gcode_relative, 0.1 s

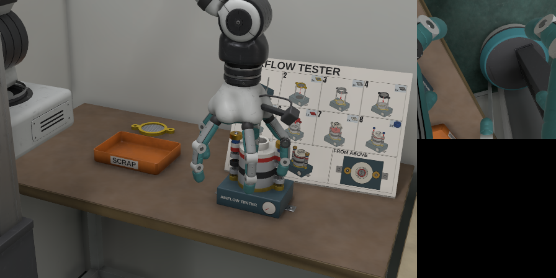R 82 -486 242, 0 0 -100, -27 96 1, 131, tips 0 -74 147, 69 -23 147, 43 59 147, -43 59 147, -69 -23 147. Camera -783 -767 690, 85 33 -40, 37 -93 2

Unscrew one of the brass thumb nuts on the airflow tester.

G91 G1 X22.9 Y-1.1 Z-2.5 A0.0 B-0.4 C4.2 S115.7
M100 (thumb) 0.0 2.1 0.0
M100 (index) -3.0 1.0 0.0
M100 (middle) -2.8 -2.9 0.0
M100 (ring) 1.8 -2.6 0.0
M100 (little) 3.0 1.0 0.0
